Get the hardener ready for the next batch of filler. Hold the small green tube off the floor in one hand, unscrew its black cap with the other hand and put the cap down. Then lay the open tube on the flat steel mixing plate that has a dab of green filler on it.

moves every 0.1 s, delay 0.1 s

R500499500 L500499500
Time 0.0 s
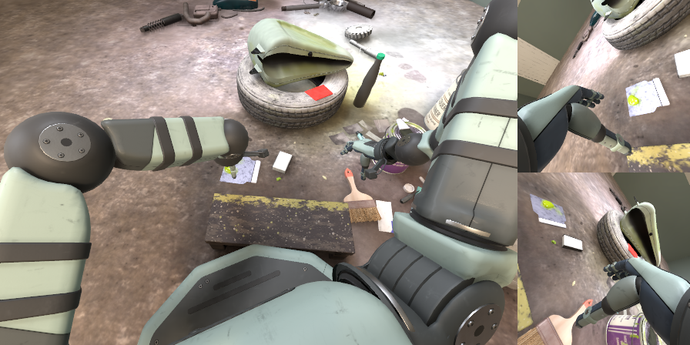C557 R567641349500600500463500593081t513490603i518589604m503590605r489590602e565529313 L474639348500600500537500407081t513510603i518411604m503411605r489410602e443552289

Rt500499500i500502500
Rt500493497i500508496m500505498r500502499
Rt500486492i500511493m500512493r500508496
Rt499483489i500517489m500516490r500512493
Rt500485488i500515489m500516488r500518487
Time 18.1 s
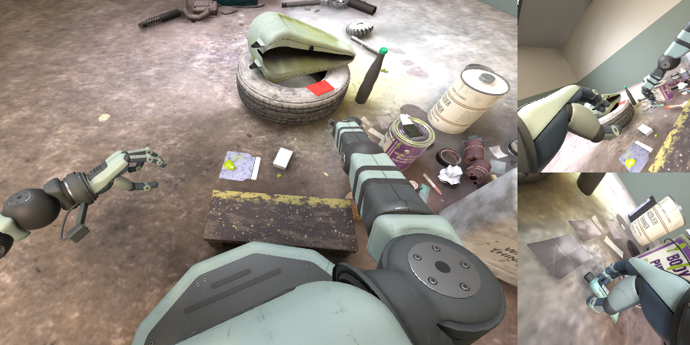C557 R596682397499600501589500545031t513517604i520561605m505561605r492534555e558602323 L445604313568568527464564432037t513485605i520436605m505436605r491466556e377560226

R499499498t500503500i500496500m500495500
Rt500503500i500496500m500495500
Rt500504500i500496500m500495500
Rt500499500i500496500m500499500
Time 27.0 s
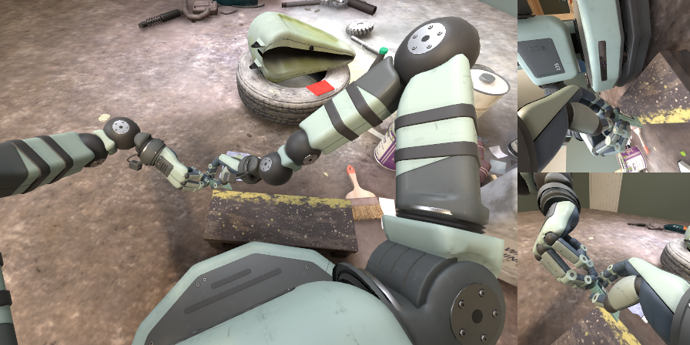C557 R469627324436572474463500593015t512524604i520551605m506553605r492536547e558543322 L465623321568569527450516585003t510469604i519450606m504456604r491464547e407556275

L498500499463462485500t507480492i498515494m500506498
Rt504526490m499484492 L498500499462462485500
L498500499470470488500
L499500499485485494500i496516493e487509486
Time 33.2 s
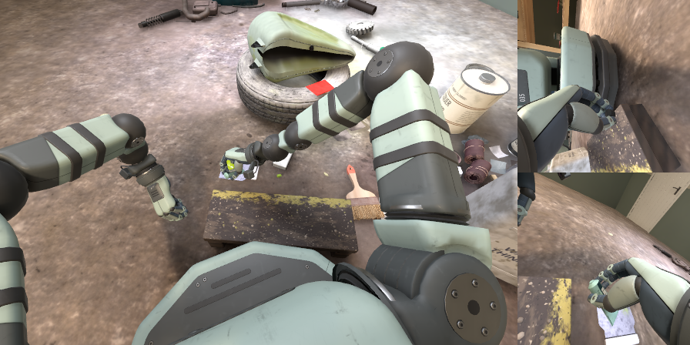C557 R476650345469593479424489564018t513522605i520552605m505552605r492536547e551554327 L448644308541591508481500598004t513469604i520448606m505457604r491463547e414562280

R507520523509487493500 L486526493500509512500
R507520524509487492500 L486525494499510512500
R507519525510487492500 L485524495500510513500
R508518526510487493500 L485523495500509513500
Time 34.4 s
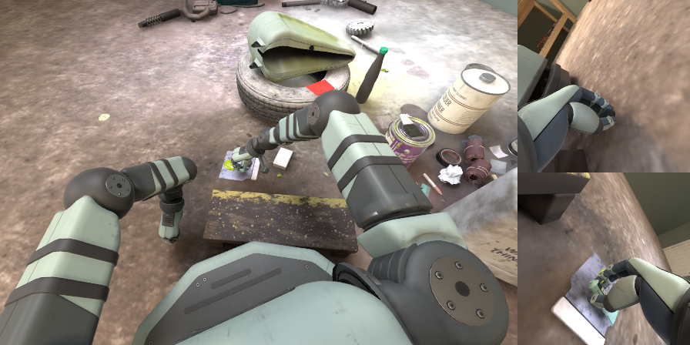C557 R483677368501600507401500515018t513522605i520552605m505552605r492536547e534575328 L433677303500600499515501599004t513469604i520448606m505457604r491463547e438581288

hold
hold
hold
L501501499
L500504499
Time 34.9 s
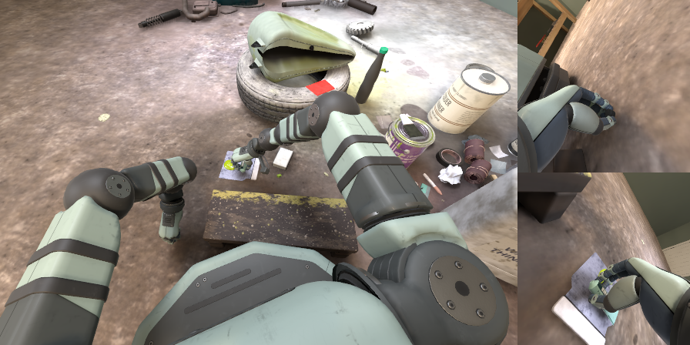C557 R483677368501600508401500515018t512522605i520552605m505553605r492536547e535575328 L433678303500600500515500599004t513469604i520448606m505457604r491463547e438581288

L500506500
L500506500
L500504500t501491497
L500504499
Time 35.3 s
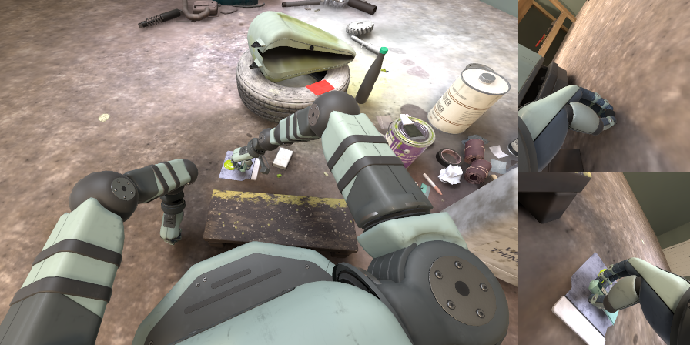C557 R483677368501600508401500515018t512522605i520552605m505553605r492536547e535575328 L433680303500600500515500599004t513469604i520448606m505457604r491463547e439583288

L500504499
L500503500
L500503500
Rt501512497 L500503500t501494498i499510497m500497501
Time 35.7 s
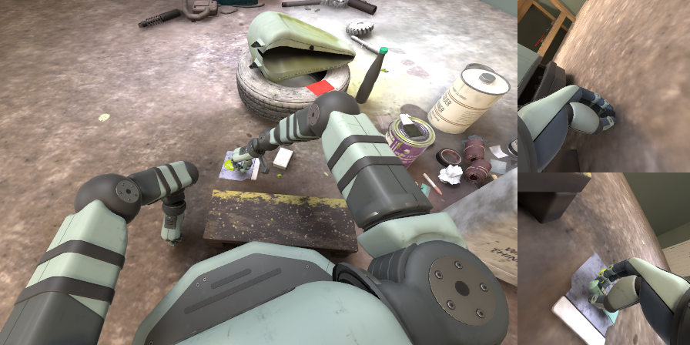C557 R483677368501600508401500515018t512522605i520552605m505553605r492536547e535575328 L433682303500600500515500599004t513469604i520448606m505457604r491463547e439585288

L500503499
L500499499t502492498i498511497m500498501
hold
L499500500i497512496
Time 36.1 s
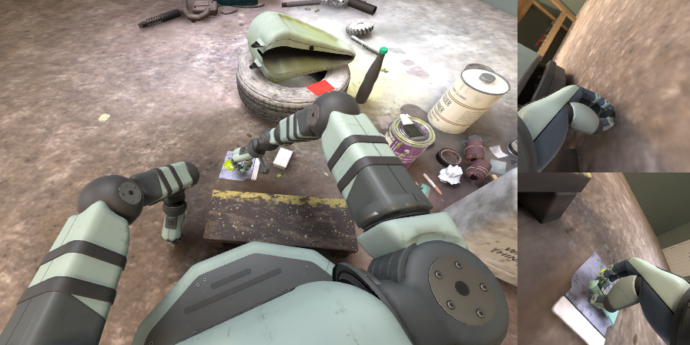C557 R483677368501600508401500515018t513522605i520552605m505552605r492536547e535575328 L433682303500600500515500599004t512469604i521449606m505457604r491463547e439585288

hold
Li498511496
hold
R500499499 Lt502495498i499506498m500499500
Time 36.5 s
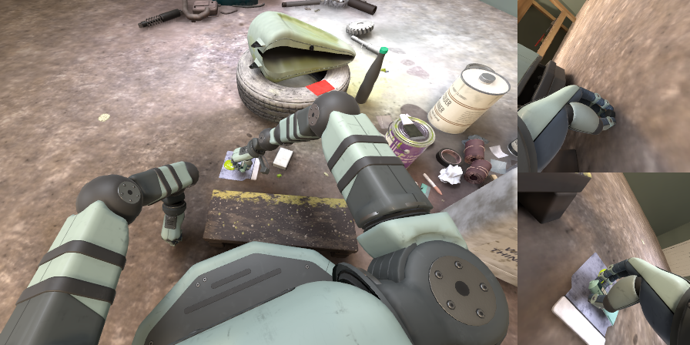C557 R483677368501600508401500515018t513522605i520552605m505552605r492536547e535575328 L433682303500600500515500599004t512469604i520449606m505457605r491463547e439585288

R501501497 Lt500499500i500501500m500499500
R502502496 Lt500501500i500499500
R503503496500500499500
R499498501500500500500 Lt500501500i499498500m500498501
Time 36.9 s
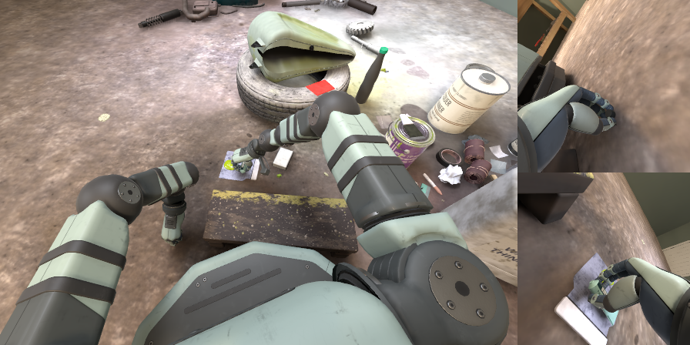C557 R484678367501600508401500515018t513522605i520552605m505552605r492536547e535575328 L433682303500600500515500599005t512470605i521448606m505457604r491463547e440585288

Lt500501500m500497501
Lt500505500i499495500m500493501
Lt501508500i499492499m500485500r500501504
Lt501510500i500489499m500484500r500503505
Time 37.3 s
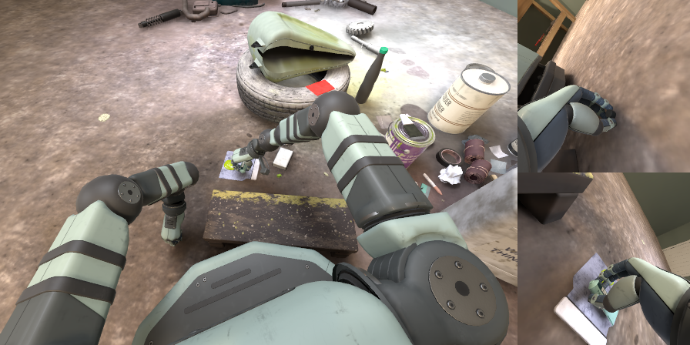C557 R483677368501600508401500515018t513522605i520552605m505552605r492536547e535575328 L433682303500600500515500599009t512472605i520447606m505454605r491463547e439585288

Lt501506500i500491499m500490501r500502506
Li500497500m501496501r500501505
Lt500501500i500502500
R500501500 Li500504500r500500502
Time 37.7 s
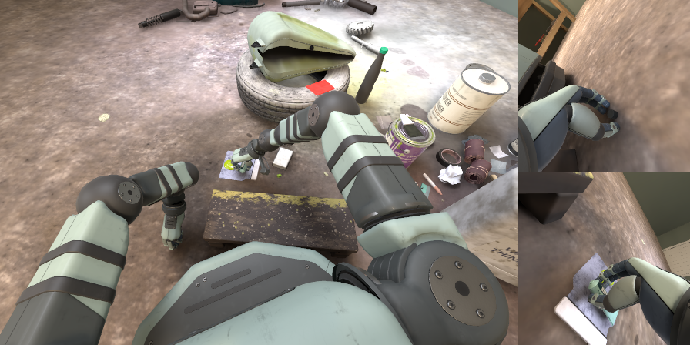C557 R483677368501600508401500515018t513522605i520552605m505552605r492536547e535575328 L433682303500600500515500599030t513480605i520436605m505440605r491466553e439585288

R500502500
R500503500 Lr500500501
R500502500
R500502500
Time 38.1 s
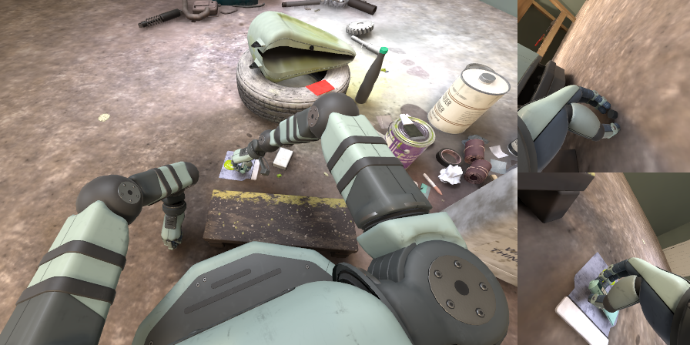C557 R483679368501600508401500515018t513522605i520552605m505552605r492536547e535576328 L433682303500600500515500599029t513481605i520440605m506440606r491466555e439585288

R500502500
R500503499
R500503499
R500503500
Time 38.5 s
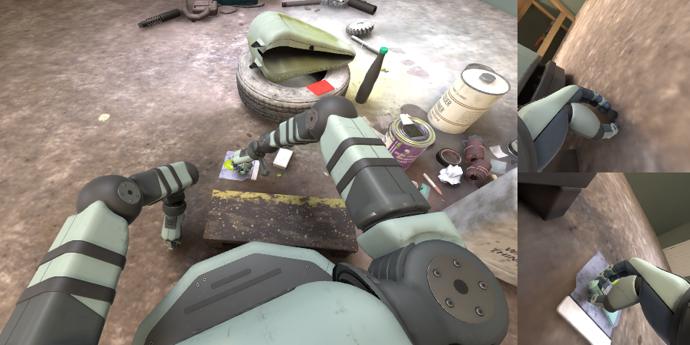C557 R483680368501600508401500515018t513522605i520552605m505552605r492536547e534578328 L433682303500600500515500599029t513481605i520440605m506440606r491466555e439585288

R500502500
R500499499
Rt499512497m501494498
R500499500
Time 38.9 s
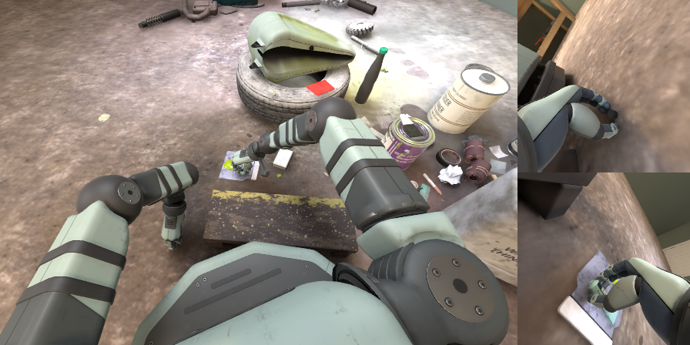C557 R483681368501600508401500515018t513522605i520552605m505552605r492536547e534578328 L433682303500600500515500599029t513481605i520440605m506440606r491466555e439585288

hold
hold
hold
Rt499508498i499497499m499496498 L500493500
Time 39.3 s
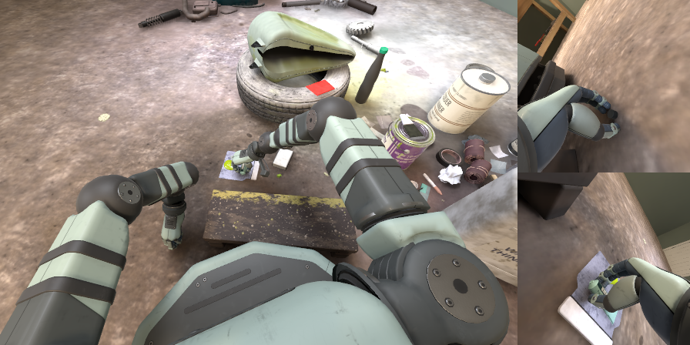C557 R483680368501600508401500515018t513522605i520552605m506553605r492536547e534578328 L433682303500600500515500599029t513481605i520440605m506440606r491466555e439585288

Rt500502500i500499500m500499500 L500485500
R500498500t500499500i500501500m500501500 L500476500
L500471499
R500497500t500499500i500501500m500501500 L500466499
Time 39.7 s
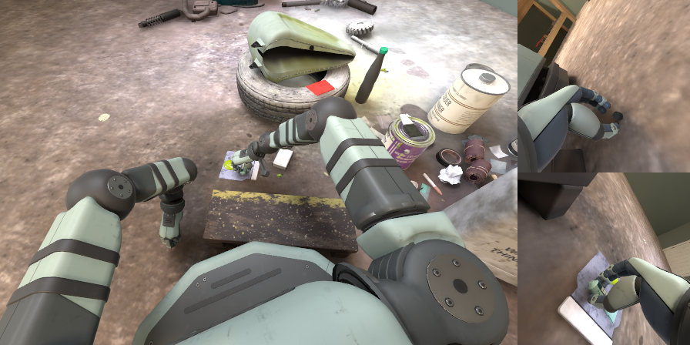C557 R483680368501600508401500515020t513520605i520552605m506554605r492536547e534578328 L433677303500600500515500599029t513481605i520440605m506440606r491466555e437580288

R500496500i500501500 L500465499e493468499
R501488500t500497500i500504500m500504500 L500466500e498470498
R501480499t500493499i500509500m500508499r500499503 L500470499e499474498
R501466497t500494500m500508500r500499504 L500475499
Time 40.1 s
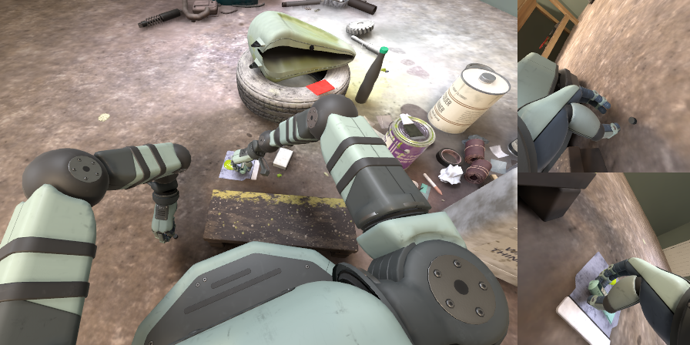C557 R483678368501600508401500515024t513519605i520554605m506556606r492536547e535576328 L433663303500600500515500599029t513481605i520440605m506440606r491466555e434567288

R501458492t500498500i500506500r500499504 L500480500
R501453489t500501500m499502500r500499505 L500485500
R502454487r500499504 L500489499
R502463489 L500493499e502492498
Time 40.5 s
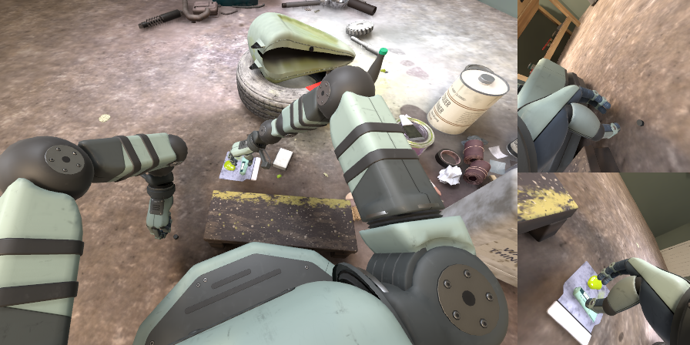C557 R484663365501600508401500515036t513514605i520563605m506563605r492534552e536560327 L433655303500600500515500599029t513481605i520440605m506440606r491466555e433561287

R501475492r500500502 L500496500e505494499
R500487495r500500501
hold
hold
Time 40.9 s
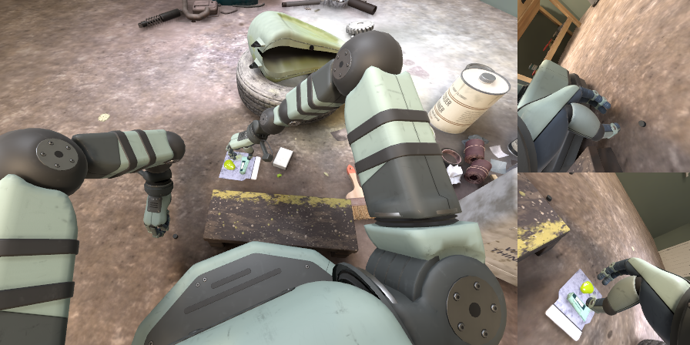C557 R484651362501600508401500515035t513515605i520563605m505563605r492534555e538548324 L433652303500600500515500599029t513481605i520440605m506440606r491466555e434557286

R500500500
hold
hold
R500499500
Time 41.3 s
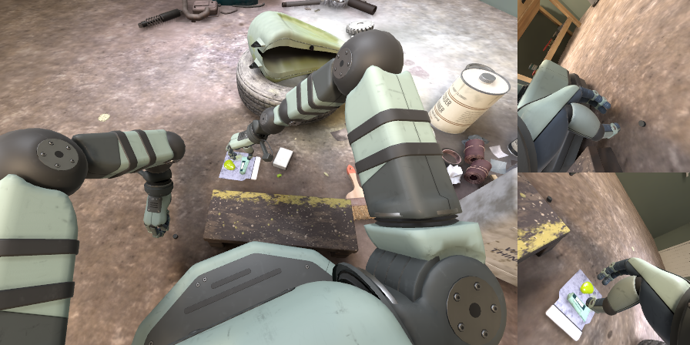C557 R484651361501600508401500515035t513515605i520563605m505563605r492534555e538548324 L433652303500600500515500599029t513481605i520440605m506440606r491466555e434557286

hold
hold
hold
hold
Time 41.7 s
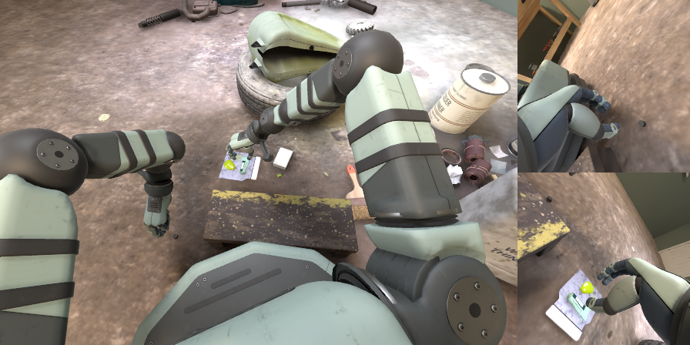C557 R484651361501600508401500515035t513515605i520563605m505563605r492534555e538548324 L433652303500600500515500599029t513481605i520440605m506440606r491466555e434557286

done
